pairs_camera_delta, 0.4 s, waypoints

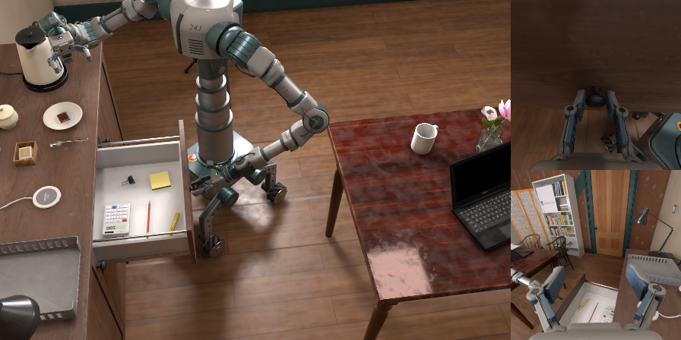R -582 -337 1814, 50 72 -48, -87 40 -29, 96. L -228 70 2178, -87 40 30, -14 -77 62, 34. Base. Camera 1834, 1 -62 -78

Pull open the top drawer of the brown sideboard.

R: position x=+1 y=+0 z=+0 rotation rx=+0.1 ry=-0.2 rz=+0.2 | L: position x=+10 y=-3 z=-7 rotation rx=-0.3 ry=+1.3 rz=+0.8 grip=+28 | base forward=+0 left=+0 turn_left=+0.0
